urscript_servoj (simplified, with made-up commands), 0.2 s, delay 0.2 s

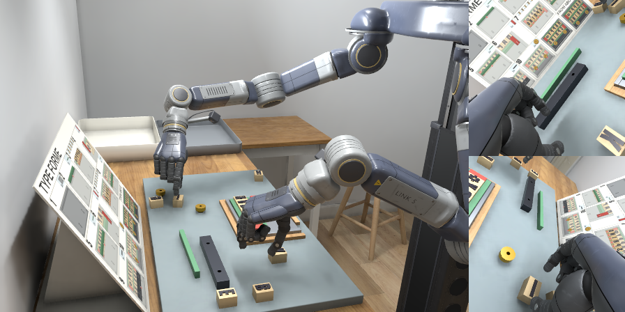R joints 26 67 -67 44 100 -68 -70, 631 -118 70, 4 13 -99, 26 95 14, 23, tips 15 20 124, 15 74 125, 6 43 74, -10 41 66, -21 39 59. L joints 57 32 -57 102 40 -73 -13, 525 211 86, 12 -6 -99, -90 42 -14, 24, tips 15 -20 124, 15 -74 126, 7 -44 74, -10 -40 66, -22 -39 59. Torso joints 587. Base. Camera 756 858 518, -25 -90 -35, -97 26 3
right: servoj([0.4529, 1.1664, -1.1758, 0.7670, 1.7371, -1.1863, -1.2205])
right: rq_move(193)
right: set_thumb([0.015, 0.020, 0.124])
right: set_index([0.015, 0.074, 0.125])
right: set_middle([0.006, 0.043, 0.074])
right: set_ring([-0.010, 0.041, 0.066])
right: set_little([-0.021, 0.039, 0.059])
left: servoj([0.9866, 0.5519, -1.0025, 1.7762, 0.6969, -1.2719, -0.2260])
left: rq_move(190)
left: set_thumb([0.015, -0.020, 0.124])
left: set_index([0.015, -0.074, 0.126])
left: set_middle([0.007, -0.044, 0.074])
left: set_ring([-0.010, -0.040, 0.066])
left: set_little([-0.022, -0.039, 0.059])
set_torso([0.587])
set_base([0.000, 0.000, 0.0000])

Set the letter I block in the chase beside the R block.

right: servoj([0.4343, 1.1334, -1.1668, 0.7249, 1.7288, -1.1672, -1.2684])
right: set_little([-0.021, 0.040, 0.059])
left: rq_move(191)
left: set_middle([0.006, -0.044, 0.074])
left: set_little([-0.021, -0.039, 0.059])
set_base([0.000, 0.000, 0.0001])
